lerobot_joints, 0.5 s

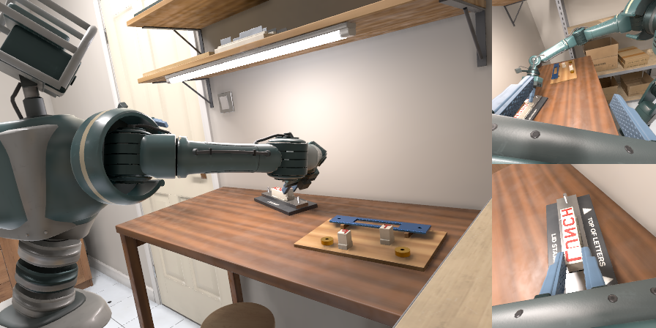R joints 74 48 -81 61 -53 48 -62, 650 -268 965, 45 64 -63, 81 -58 -1, 23. L joints 54 32 -20 93 -56 89 -72, 445 104 1212, -23 -95 -20, -85 29 -43, 110. Torso joints 427. Base. Camera -405 -747 1266, 85 51 -17, 49 -86 -15
{"right_j1.pos": 73.5, "right_j2.pos": 48.2, "right_j3.pos": -81.5, "right_j4.pos": 61.3, "right_j5.pos": -53.4, "right_j6.pos": 48.2, "right_j7.pos": -62.0, "right_grip.pos": 21, "left_j1.pos": 54.1, "left_j2.pos": 32.0, "left_j3.pos": -20.4, "left_j4.pos": 92.6, "left_j5.pos": -55.7, "left_j6.pos": 88.8, "left_j7.pos": -72.5, "left_grip.pos": 100, "t1.pos": 427.1, "forward.pos": 0.0, "left.pos": 0.0, "turn_left.pos": 0.0}

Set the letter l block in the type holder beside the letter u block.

{"right_j1.pos": 72.1, "right_j2.pos": 47.7, "right_j3.pos": -81.1, "right_j4.pos": 60.4, "right_j5.pos": -52.9, "right_j6.pos": 47.6, "right_j7.pos": -63.4, "right_grip.pos": 13, "left_j1.pos": 54.1, "left_j2.pos": 32.0, "left_j3.pos": -20.4, "left_j4.pos": 92.6, "left_j5.pos": -55.7, "left_j6.pos": 88.8, "left_j7.pos": -72.5, "left_grip.pos": 100, "t1.pos": 427.1, "forward.pos": 0.0, "left.pos": 0.0, "turn_left.pos": 0.0}
